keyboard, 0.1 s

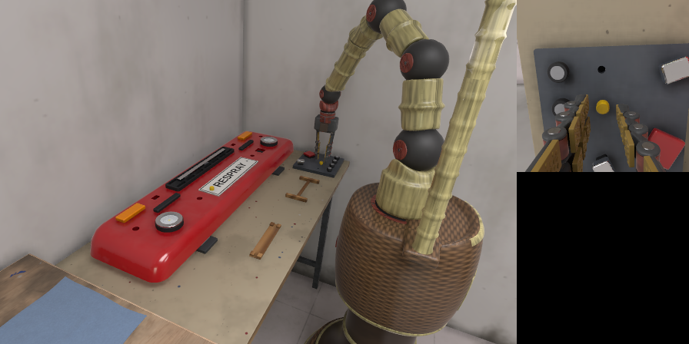R 305 612 1370, 1 100 0, -91 0 42, 30. Base. Camera 1471, 2 46 89, 100 -3 0

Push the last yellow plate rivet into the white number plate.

> f5
